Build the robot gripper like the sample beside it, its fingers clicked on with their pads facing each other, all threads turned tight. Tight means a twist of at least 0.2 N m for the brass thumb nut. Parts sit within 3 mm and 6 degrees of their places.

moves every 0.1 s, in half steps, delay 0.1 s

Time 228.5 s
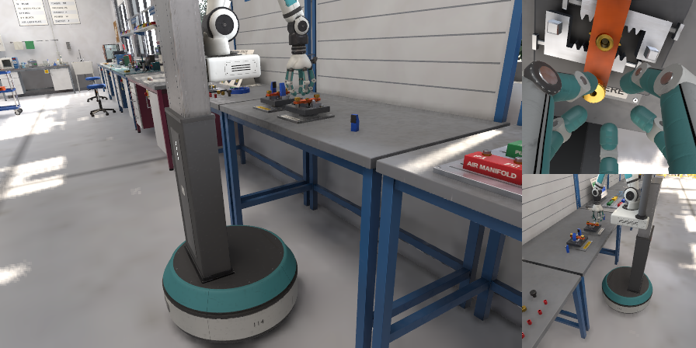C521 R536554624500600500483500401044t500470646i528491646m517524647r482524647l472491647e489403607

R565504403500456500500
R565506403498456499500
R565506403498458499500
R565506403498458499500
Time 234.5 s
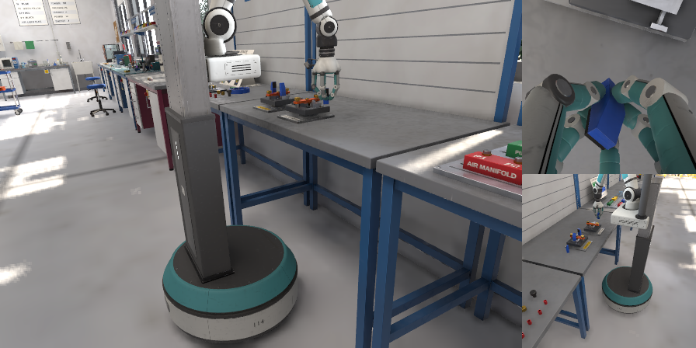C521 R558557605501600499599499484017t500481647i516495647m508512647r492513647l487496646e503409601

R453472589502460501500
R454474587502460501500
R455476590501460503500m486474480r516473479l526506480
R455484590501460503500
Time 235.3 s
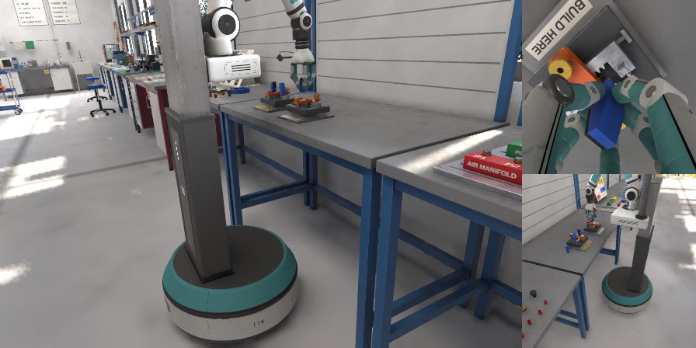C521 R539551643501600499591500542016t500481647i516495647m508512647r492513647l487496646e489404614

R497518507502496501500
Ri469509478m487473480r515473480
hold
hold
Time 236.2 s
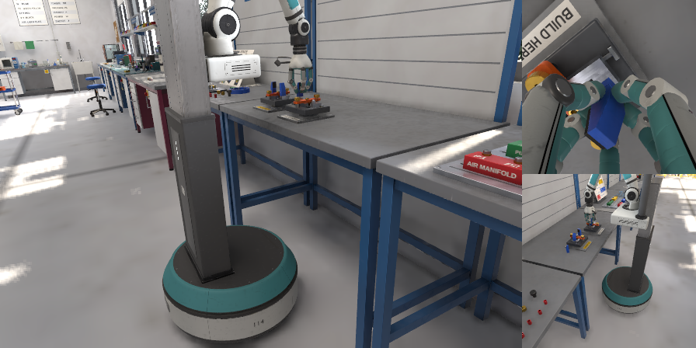C521 R538555647500600500589500546016t500481647i516494647m508512647r492513647l487496646e492406617

hold
hold
R503502499501506503500
R507506499503510503500
R507508499i469510477m488474480r514473480
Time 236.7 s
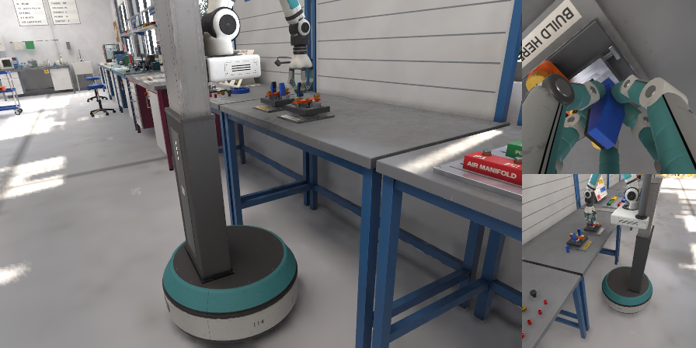C521 R538555646500600500589500545016t500481647i516494647m508512647r491512647l487496646e493407617

R503506499502502501500
R499508497
R499510497
R499512497
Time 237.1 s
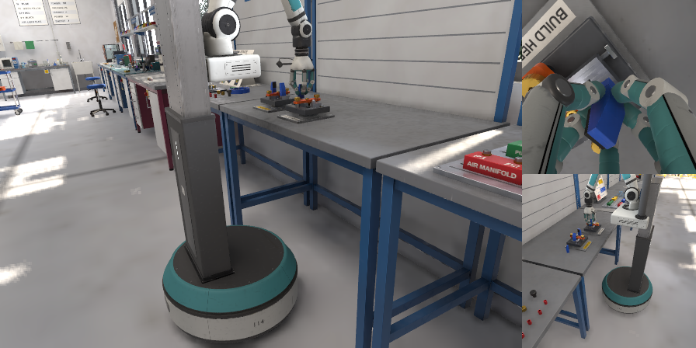C521 R539557647498600501591501542016t500481647i516494647m508512647r491512647l487496646e495408618

R499512497
R499516497
R499518497
R499524497i469509478m489474482r513474481
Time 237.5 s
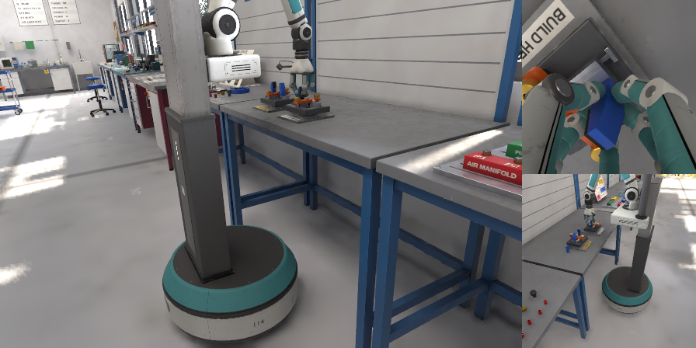C521 R539560647498600501591501542016t500481647i516494647m508512647r491512647l487496646e497409619

R499530497t500524486i470510478m482475478r519474477l526508480
R499530497
hold
hold
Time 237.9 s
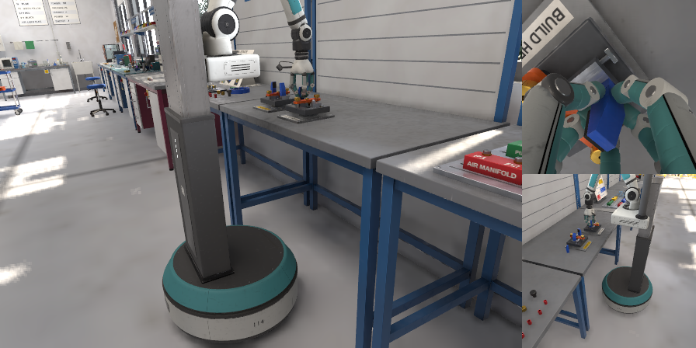C521 R539560647499600502591500542015t500481647i516495646m507512646r493513647l487496645e498409620

R500516496
R500504494
R502498494
R500494494
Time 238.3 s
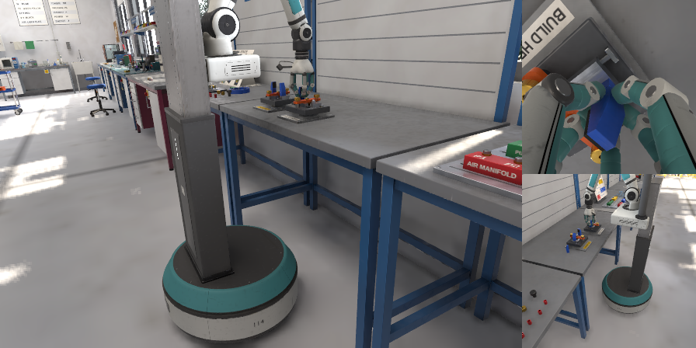C521 R539560646498600502591501542016t500481647i516495646m507512646r493513647l487496645e498409619

R500494496
hold
hold
R501498498t500512494i484505491m491486491r509486490l515504491
R501500498t500500499i499500500m500499500r500499500l501500500
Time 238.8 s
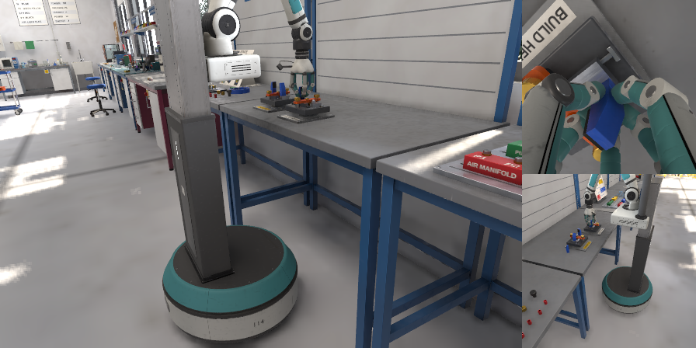C521 R539560646498600501591501542016t500481647i516495647m507512646r493513647l486496646e497409619

Rt500499500i501500500m500501500r500501500l499500500
R499500497
Rt500500499i500500499m500500499r500500499l500500499
Ri500500499m501500499r499500499l500500499
Rt500496499i504499499m503504499r497503499l496499499
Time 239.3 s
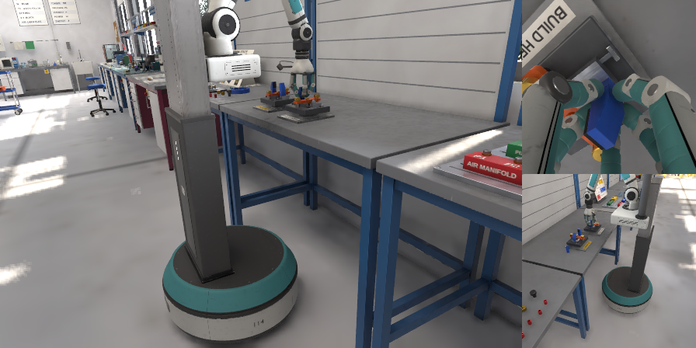C521 R539560646498600501591501542021t500478647i518494647m508514647r492515647l484495646e497409619

Rt500492500i508497499m508509499r492509499l490496500
R499496497t500489500i511496500m510511500r490511500l487495501
R499488497t500494500i508497500m507508500r493508500l490496501
R499466497t500499500m503504501r496503501l495498501
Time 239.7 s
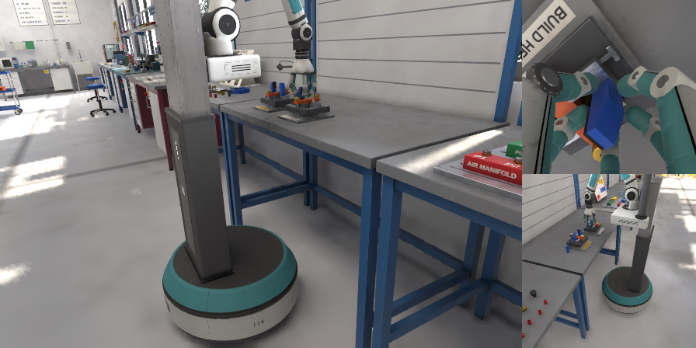C521 R539560646498600501591501542041t500469647i526491646m516522646r485523646l474492646e497409619

R497444501500498500500i501500500r499500500
R490434520500484500500
R481438542500466500500
R472458571500446500500m500499500
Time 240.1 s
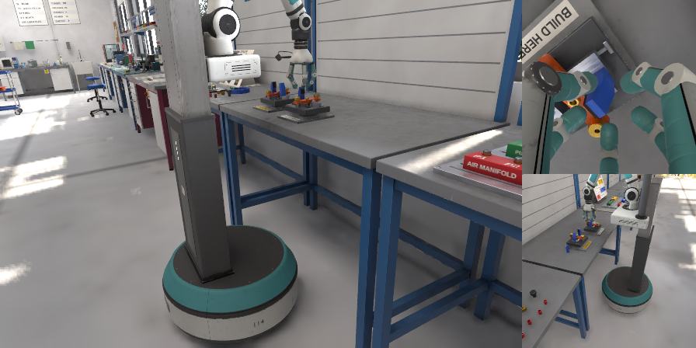C521 R538548649499600501587501549044t500470647i529491646m517525647r483524647l471491647e489405615

R463480593501432498500
R459490602503424499500
R457490601502424501500
R458490599502424501500
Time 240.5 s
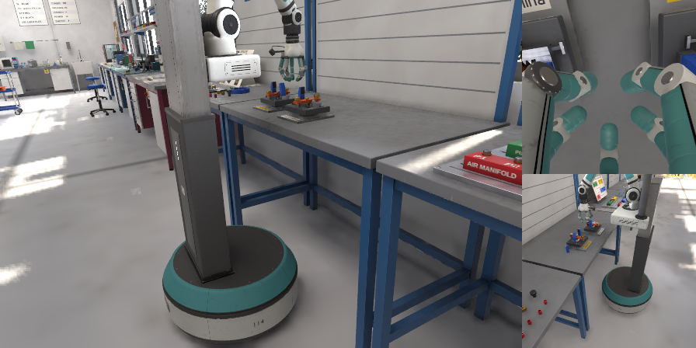C521 R530544669499600501552500585044t500470647i529491646m517524647r483524646l471491647e484404619

R458490599502424501500
R460488600503424499500
R459490602503424499500
R458492599500424500500
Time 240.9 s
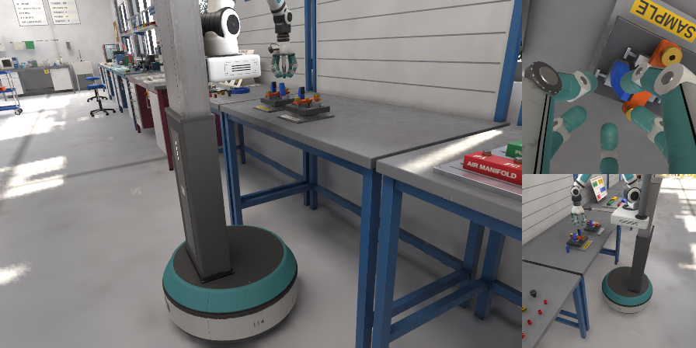C521 R522542691499600500498500600044t500470647i529491646m517524647r483524646l471491647e483407629

R458492599500424500500
R460498600503424499500
R460508600503424499500
R459522598502428501500
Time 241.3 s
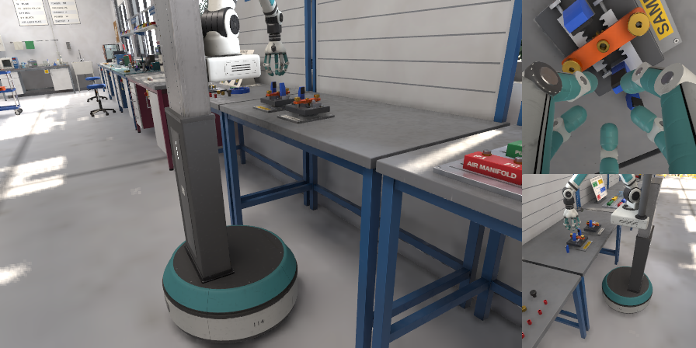C521 R513541713500600500444500583044t500470647i529491646m517524647r483524646l471491647e482412640

R462538590500432500500
R468560575502442501500
R475578557502456501500
R485576531502474501500
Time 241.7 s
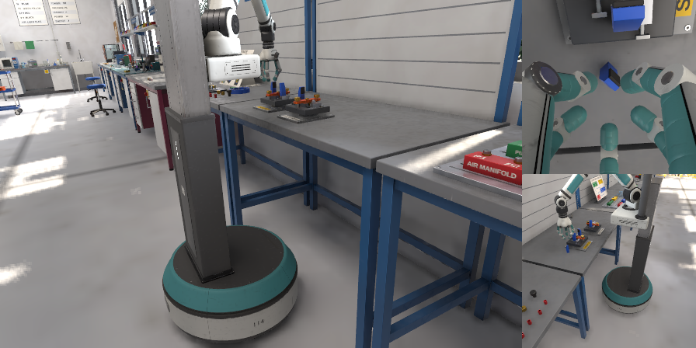C521 R505552732500600499413500548044t500470647i529491646m517524647r483524646l471491647e481423655

R493560512503488499500
R500532500
hold
hold
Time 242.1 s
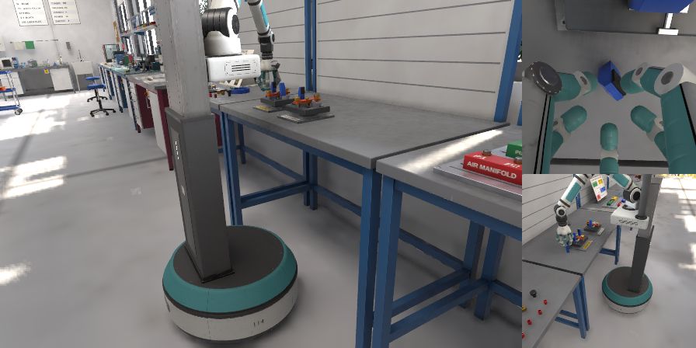C521 R504563735500600500409500540044t500470647i529491646m517524647r483524646l471491647e482431663

R499498497
R499502497500500500500
R499516497
R498532495500498500500
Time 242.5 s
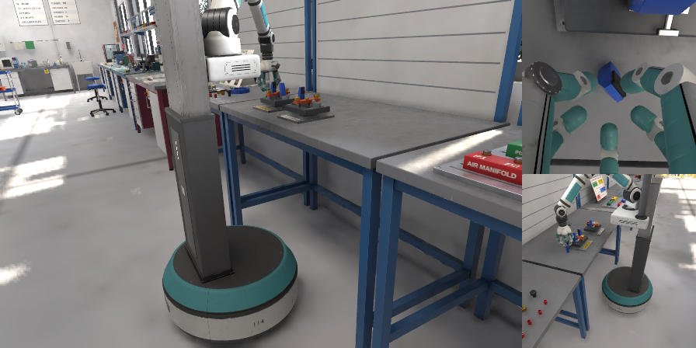C521 R504563735500600500409500540044t500470647i529491646m517524647r483524646l471491647e482431663

R498542495
R499542497
R501538498
R500534496
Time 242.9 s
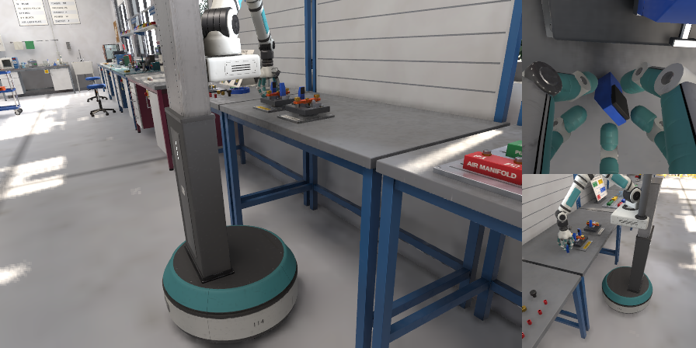C521 R504573735500600499408500540044t500470647i529491646m517524647r483524646l471491647e483436666

R499520497
R499506497
hold
hold
Rt500502500i499500500m499498500r501499500l502501500
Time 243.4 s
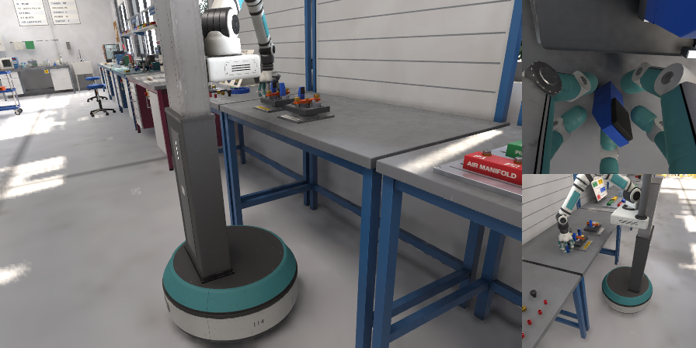C521 R504577735500600500408500540044t500470647i529491646m517524647r483524646l471491647e484439668

Rt500505500i496501500m497496500r503496500l505502500
Rt500505500m497496500l505502500
Rt500505500i496501500m497496500r503496500l505502500
Rt500505500i496501500m497496500r503496500l506502500
Rt500505500i496501500m497496500r503496500l506502500
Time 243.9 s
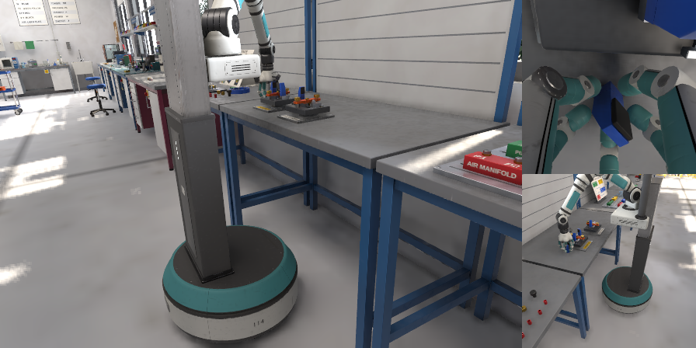C521 R504577735500600500408500540034t500475647i525492646m515520647r485521647l476492647e484439668

Rt500505500i496502501m497496500r503496500l506502500
Rt500505500i496502501m497495500r503496500l506502500
Rt500505500i495502500m497495500r503496500l506502500
Rt500500499i494502499m499499499r500499499l502500499
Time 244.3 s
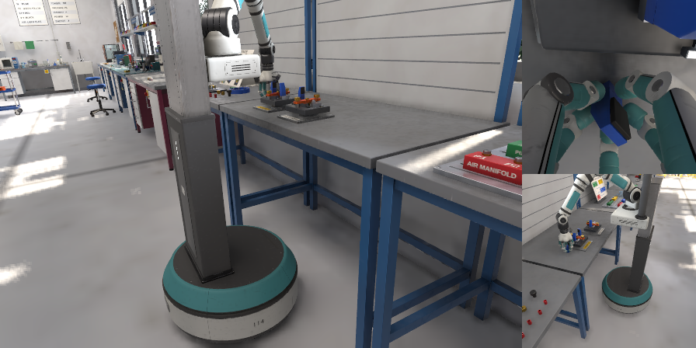C521 R504577735500600500408500540024t500481647i521493647m512516647r488517647l482494647e484439668

R499498497t500500499i494502499r500500499
Ri495502500
Rt500506497i495501497m495493496r504494497l509503496
Rt500514493i485504490m488483490r511484490l520507489
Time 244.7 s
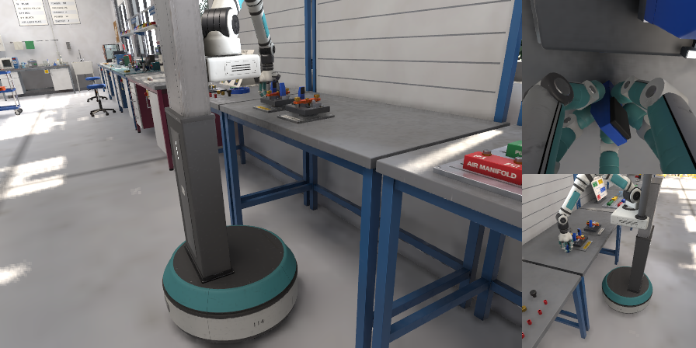C521 R504576735500600500408500540024t500480647i516495647m512516647r488517647l482494647e484439668

Rt500517491i481506486m486480486r513481487l524508485
Rm487481488
R499492497i482505488m488482488r510483489l522507486
R499466497m489482488
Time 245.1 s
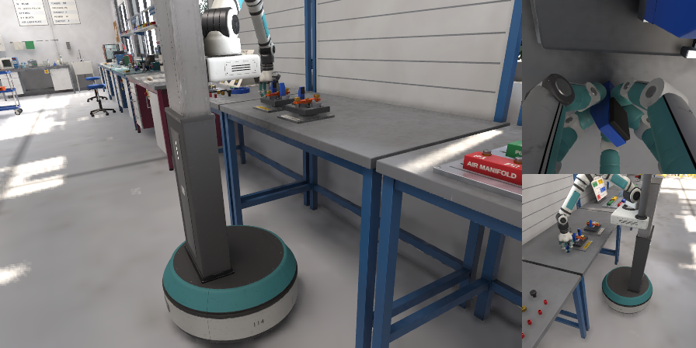C521 R504576735500600500408500540019t500482646i515496646m509514646r491514646l484495647e484439668

R499438497l523507486
R500412496502502501500t500516491i481505488m489481487l523507485
R501400492500504500500t500517491i480505487r510482488l524507485
R509396478500512500500t500518490i479506486m487479485r511481487l525508483
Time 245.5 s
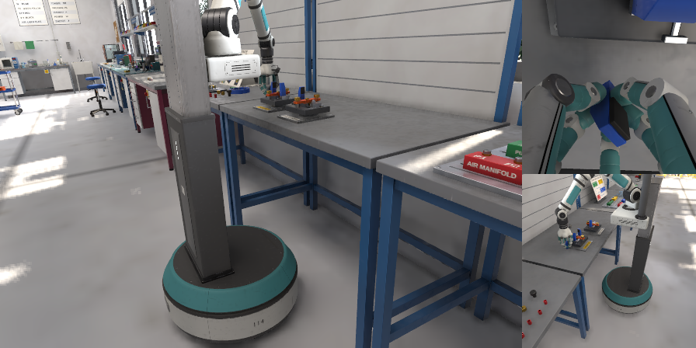C521 R504565735500600500408500540018t500482646i515496646m509514646r491514646l485495647e482432663

R516402461500522500500t500519489i477507484m487478484r511479485l527508482
R525416439500534500500t500521487i475507482m485476481r513477483l529509479
R530432421500544500500i474507481m485475480r513477482l530509478
R536448411500552500500t500522487m485475481
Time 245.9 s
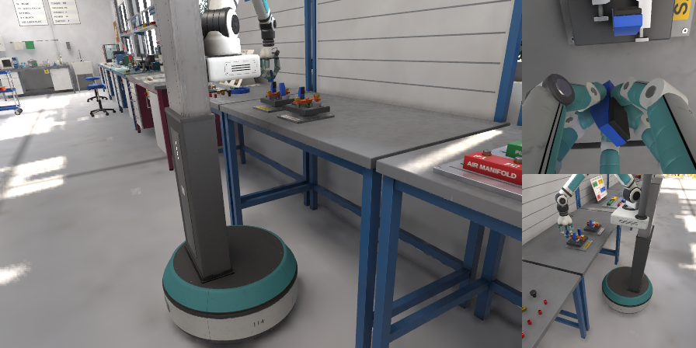C521 R507545727500600501416500554018t500482646i515496646m509514646r491514646l485495647e481419651

R538462405497556501500r512477483
R540476402497556501500
R539484397500558500500
R539490397500560500500
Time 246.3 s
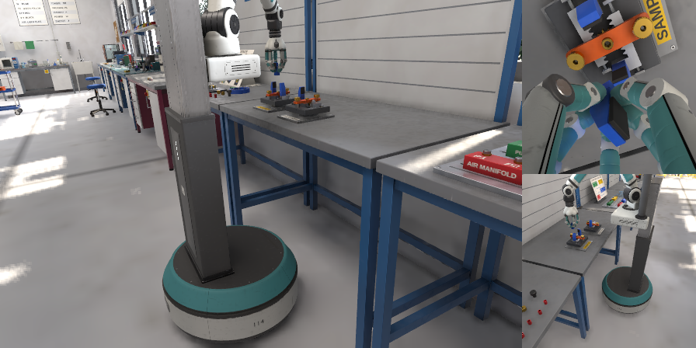C521 R515537707500600500444500583018t500482646i515495646m509514646r492514645l485495647e481410636

R539496397498558499500
R541500398498558499500
R542502396498560499500m486475481r511477483l530508478
R542504396498560499500
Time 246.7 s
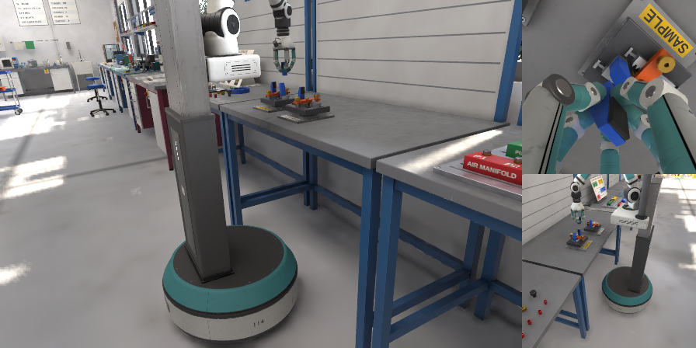C521 R524536686500600501485499599018t500482646i515495646m509514646r492514645l485495647e481405624

R541504398500558500500
R541504398500558500500
R539504397498558499500
R539506397498558499500m487475481r511476483
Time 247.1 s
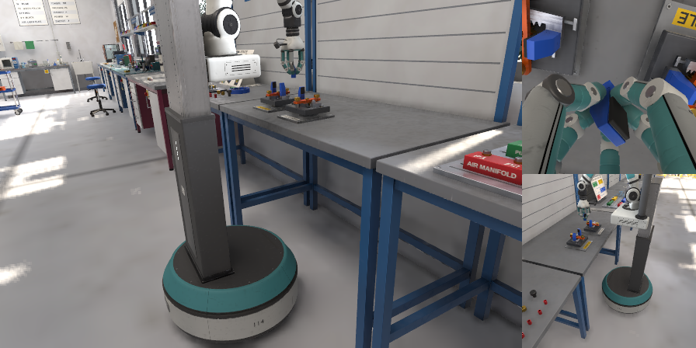C521 R533537664500600501529499596018t500482647i515495646m509514646r491513645l485495647e481402615

R541510398498558499500
R540516400498558499500
R540526402498556499500
R537542409498552499500t500522486m488475482r510477484
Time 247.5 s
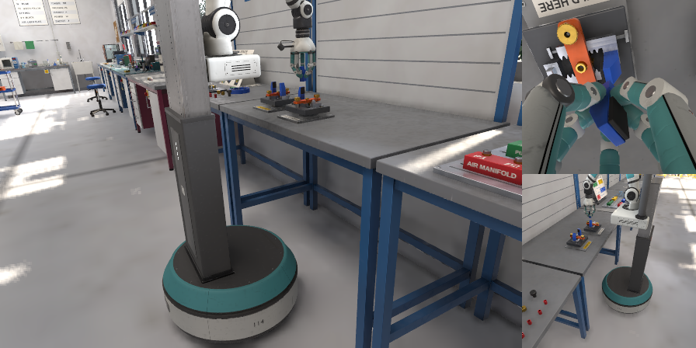C521 R542540643500600501567500575018t500482647i515495646m509513646r491513645l485495647e482402609

R533556418498546499500
R522562444498532499500
R512558470498516499500
R504536489
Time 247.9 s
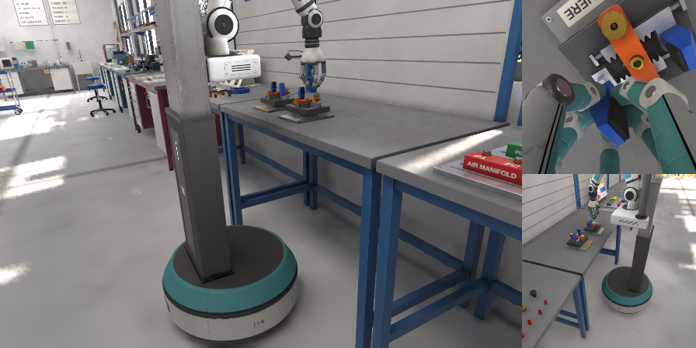C521 R549551626500600500587500548018t500482646i515495646m510513646r491513645l485495647e493405607

R499512497501502498500
R498498499501500498500
hold
Rm488476483r509476484
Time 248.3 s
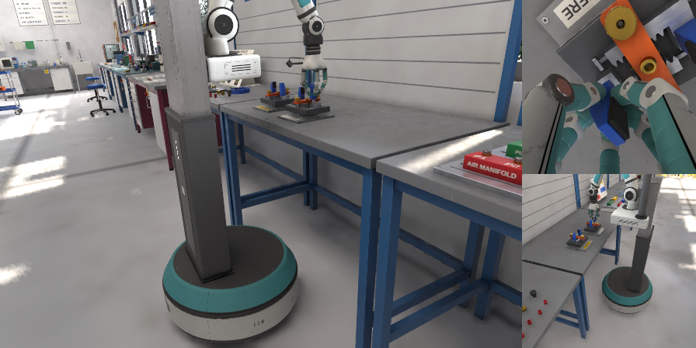C521 R549555625500600500589500546018t500482646i515495646m510513646r491513645l485495647e497407608

R500502500497500501500
R501504503495498502500
R501506503495498502500
R500506500
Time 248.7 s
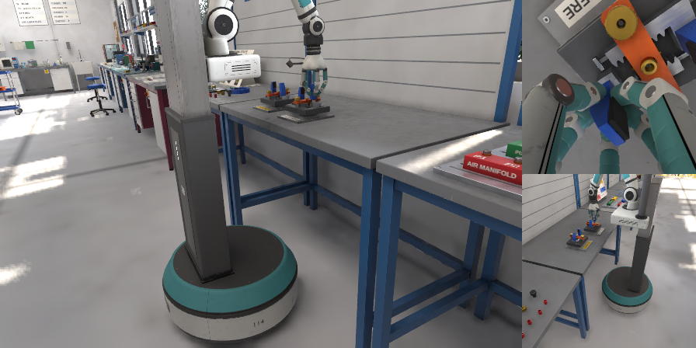C521 R550556625499600498588502547018t500482646i515495646m509513646r491513645l485495647e498407609

R499508497
R499512497
R499512497i473507480m489476483r508476484l531509477
R499512497
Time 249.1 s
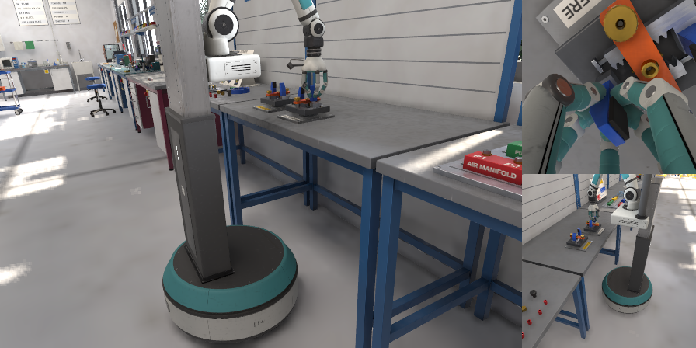C521 R550558625499600497588502547018t500482646i515495646m509513646r491513645l485495647e500408610

R499514497
R498518499
R498522499t500523486m490476484r508477485l530508478
R499526497t500522487i475508481m483477480r516478481l529510478
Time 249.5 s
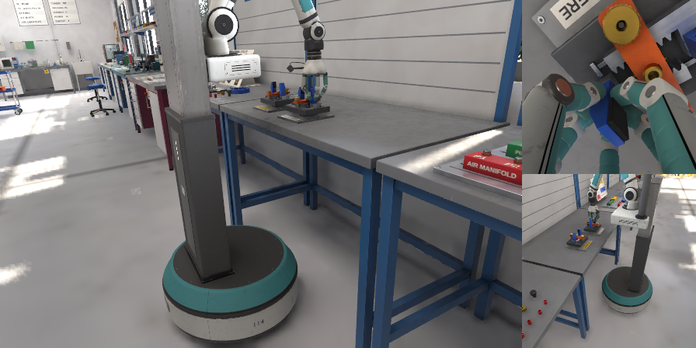C521 R550561625499600497588502547017t500482646i514495645m509513646r491513645l485495647e503410611

R499526497
R498526499
R498526499
hold
R498524499
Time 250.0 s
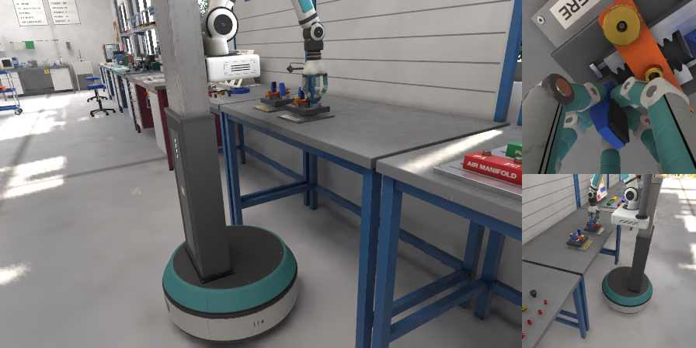C521 R550561625499600497588502547017t500482646i514496644m508514645r493514645l485496646e503410611

R497514501
R497504501
R497498501
R497494501
R498492499
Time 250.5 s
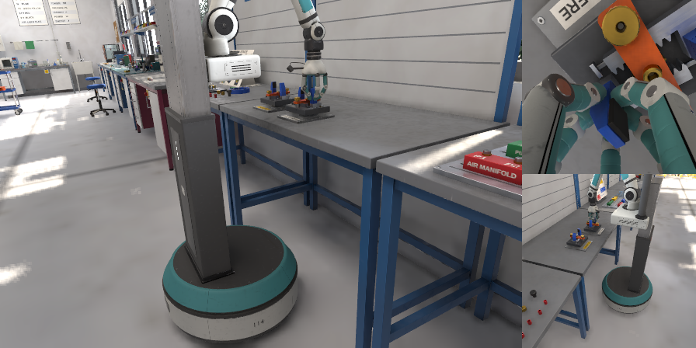C521 R550561626499600497588503547017t500482646i515496645m508514645r493514645l485496646e502410611

hold
hold
R499498497t500516491i480506487m488481486r511482487l523507486
R499500497t500506497i493502496m496493496r504493496l508502496
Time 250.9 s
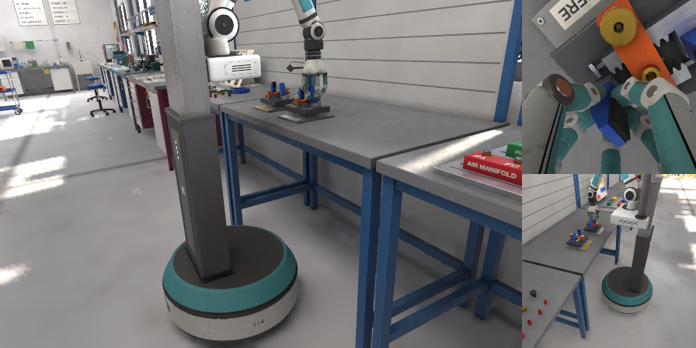C521 R550560626499600497588503547017t500482646i515496645m508514646r493514645l485496646e502409611

Rt500499500i501500500m500501500r500501500l500500499
Rl500500499
Rm500500499r500500499l500500499
Rt500500499i500500499m500500499r500500499l500500499
Rt500498499i502499499m502502499r498502499l498499499
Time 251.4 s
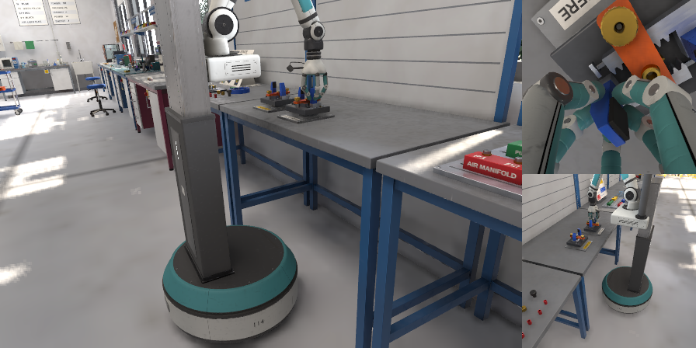C521 R550560626499600497588502547022t500480647i517495646m509516646r492516646l483495647e502409611

Rt500493500i507497500m505506500r495505500l492497500
R498496499t500488500i511496501m508508500r492508501l488496500
R498488499t500488501i513495502m509509501r491509502l487495501
R499462497t500489500i513496501m509509501r491510501l488496500
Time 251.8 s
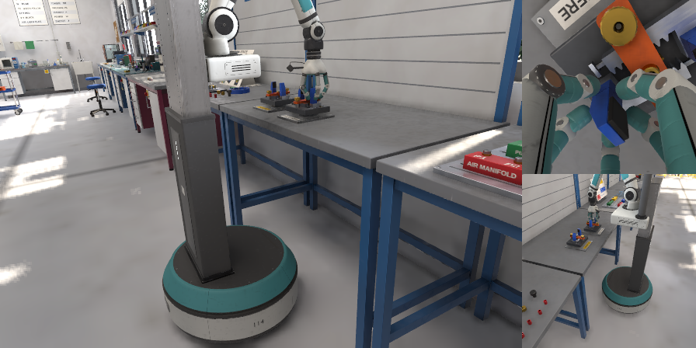C521 R550560626499600497588502547038t500471646i524493646m514522646r486522646l475492646e502409611

R499432497t500490501i512496501m508509501r492510501l489496501
R497404497503500499500t500489500i512496500m507510500r492510500l489496500
R497390497t500489500i511496500m507510500r492510500l489496500
R499398497503500499500t500489500i511496500m507510500r492510500l489496500
